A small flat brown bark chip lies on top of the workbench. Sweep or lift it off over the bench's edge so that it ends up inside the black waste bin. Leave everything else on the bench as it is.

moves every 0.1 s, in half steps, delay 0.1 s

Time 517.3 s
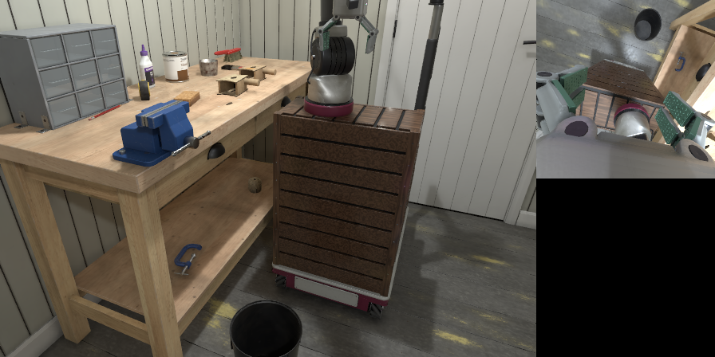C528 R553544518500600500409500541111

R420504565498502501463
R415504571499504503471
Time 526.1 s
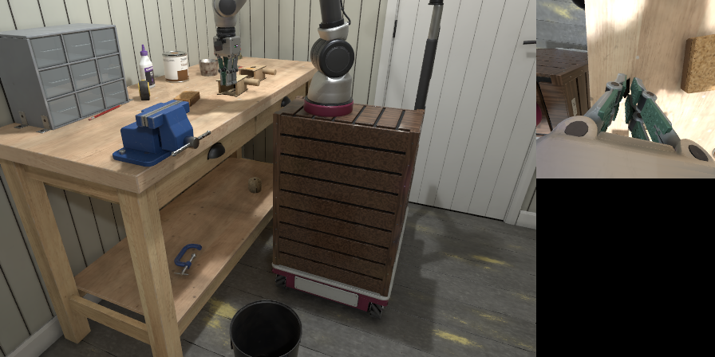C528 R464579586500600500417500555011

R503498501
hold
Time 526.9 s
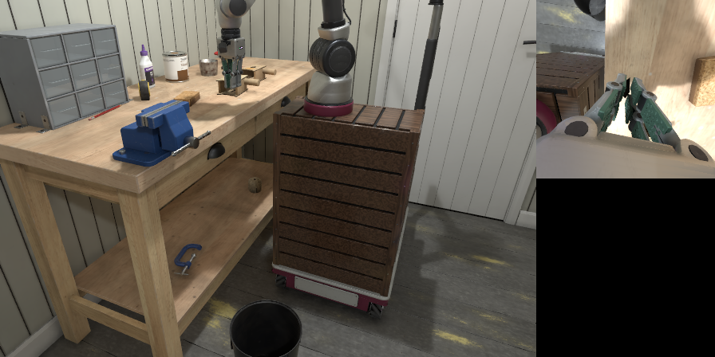C528 R470579573500600501417499556011

R545518400
R543524399
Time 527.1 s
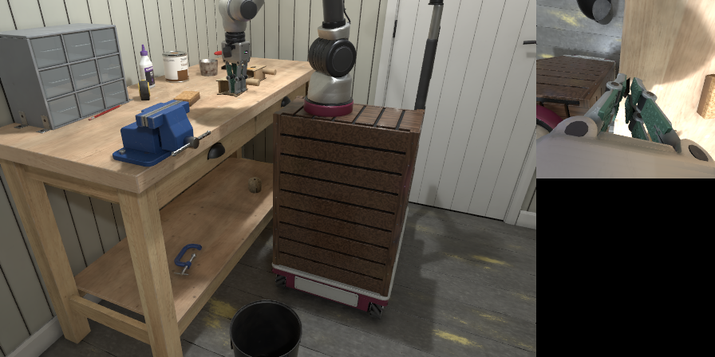C528 R475581562500600502417499556011

R541534400
R539542402
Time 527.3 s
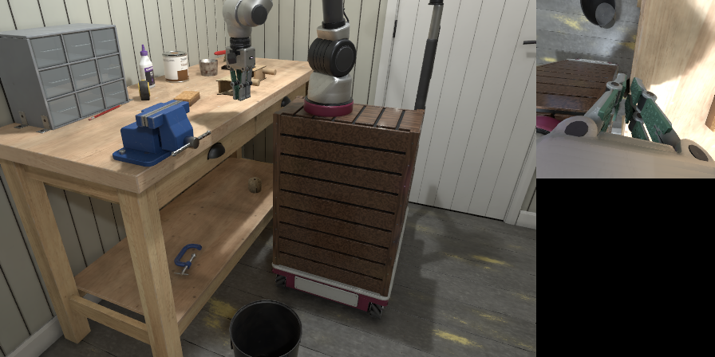C528 R479584551499600502417499555011

R535550406
R533558410
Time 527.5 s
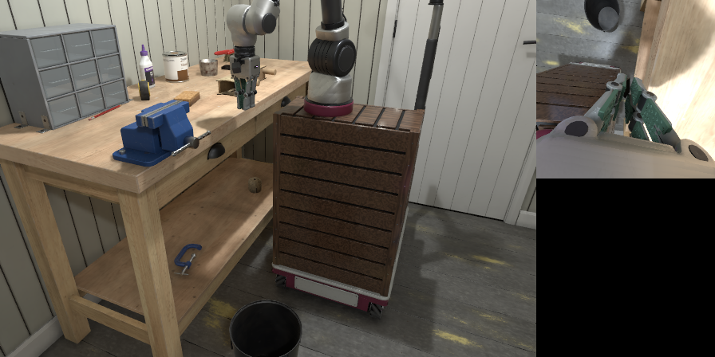C528 R484591539499600502417499555011

R531564414
R528570418
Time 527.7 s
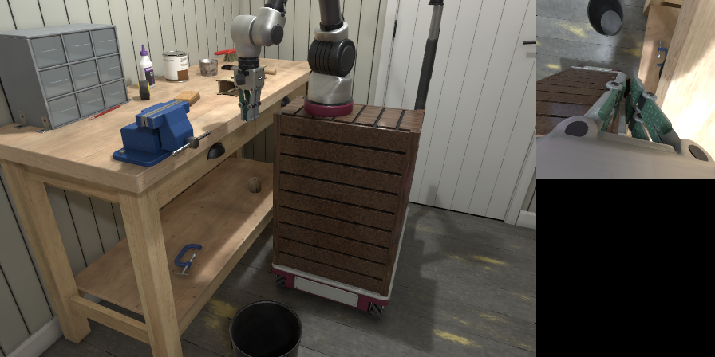C528 R487596532500600502417499555011

R524576423
R522582427
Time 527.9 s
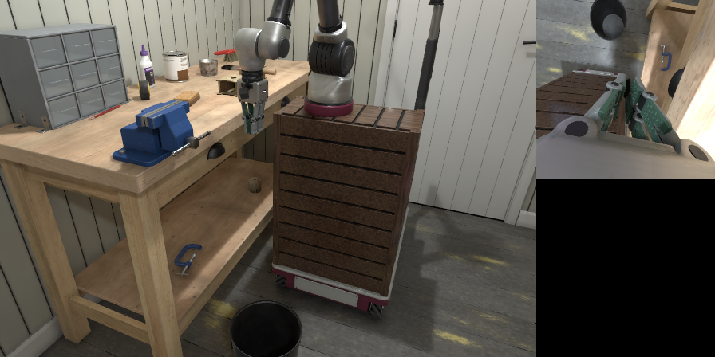C528 R490606521500600502417499555011

R520586431
R518588434
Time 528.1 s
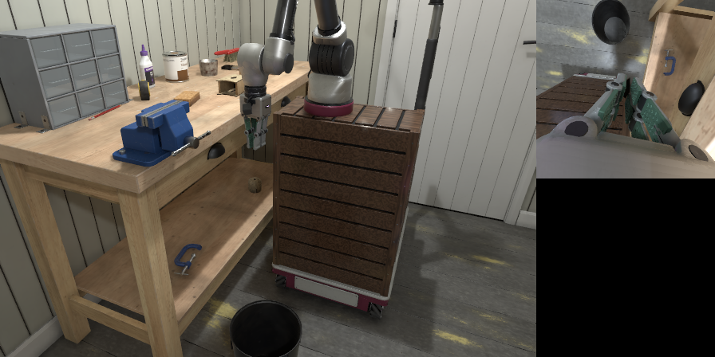C528 R492613515500600501417499555011

R514592439
R512596445
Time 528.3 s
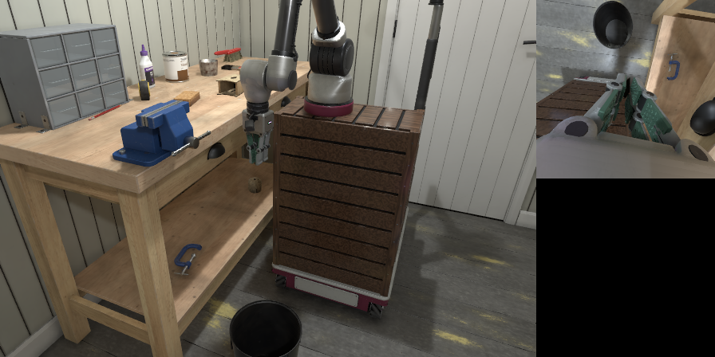C528 R494623509500600501417499555011

R510598449
R508598450
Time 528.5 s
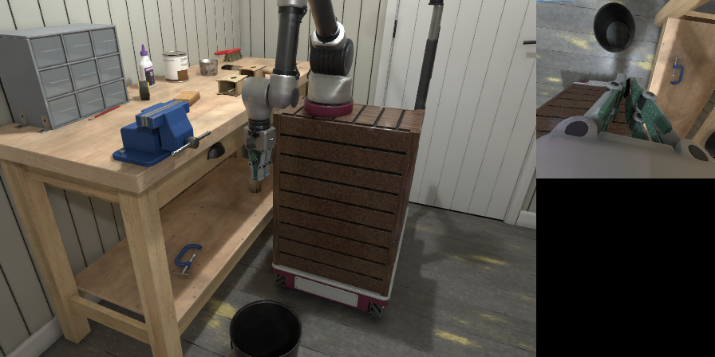C528 R495633503500600501417499555011

R506600454
R507602455
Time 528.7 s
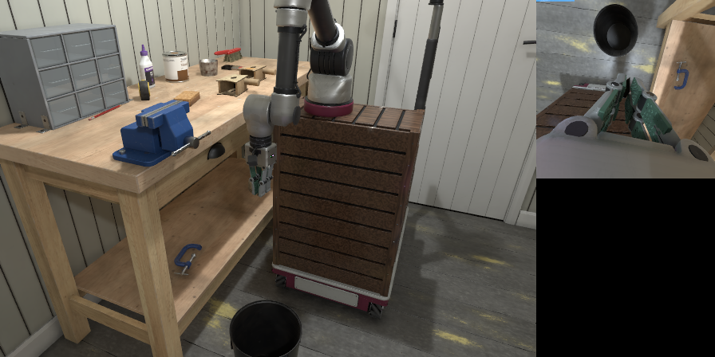C528 R496644498500600501417500555011

R505604456
R506604458
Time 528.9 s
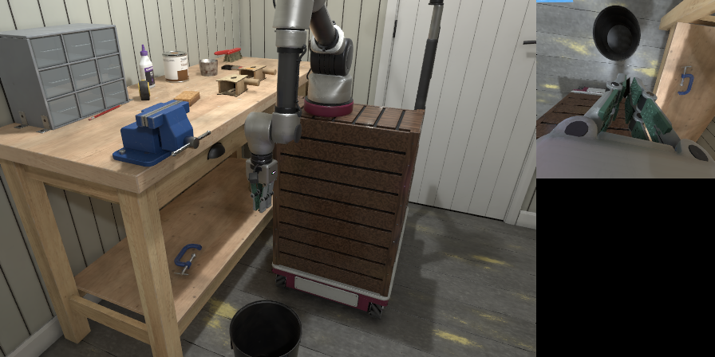C528 R496658492500600501417500555011

R506604461
R506604461
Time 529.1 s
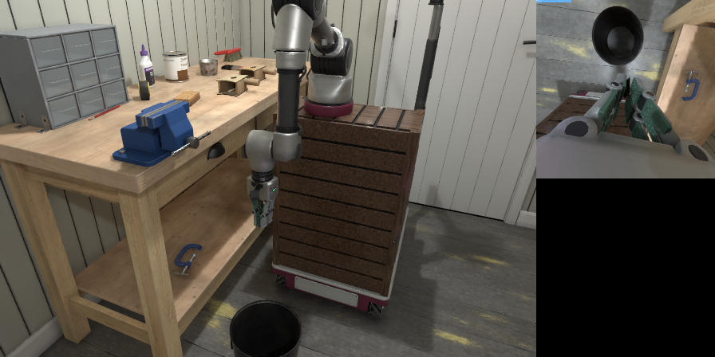C528 R497666489500600501417500555011

R507604462
R506604465
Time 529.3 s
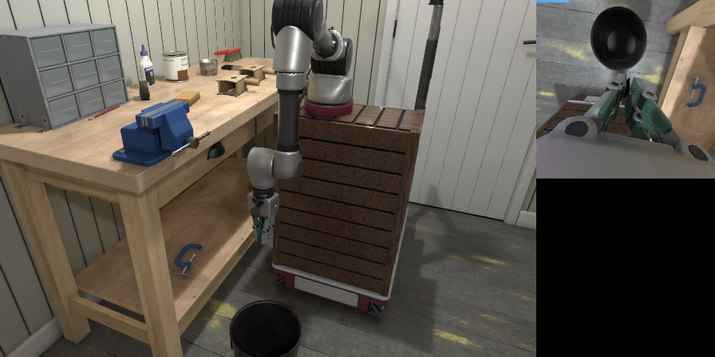C528 R498678484500600501417500555011

R503606467
R504608469
